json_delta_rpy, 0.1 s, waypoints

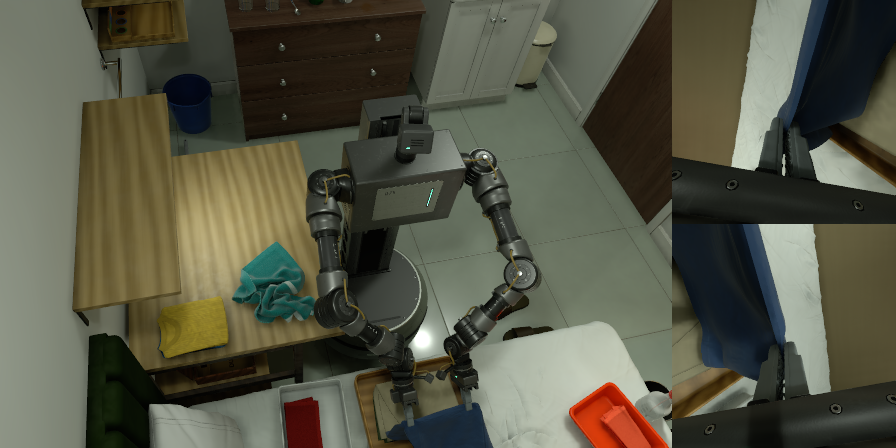R 710 -97 686, 77 4 -64, 64 3 77, 4. L 700 102 687, 76 4 -64, -64 -4 -76, 5. Base. Camera 1074 -505 2429, -54 16 -82, 21 98 5

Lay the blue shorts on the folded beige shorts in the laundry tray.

{"right": {"position": {"x": -12.4, "y": -0.8, "z": -2.9}, "rotation": {"roll": 0.0, "pitch": -0.1, "yaw": 0.0}, "grip": 0.05}, "left": {"position": {"x": -12.5, "y": -0.9, "z": -3.1}, "rotation": {"roll": 0.1, "pitch": -0.1, "yaw": 0.0}, "grip": 0.04}}
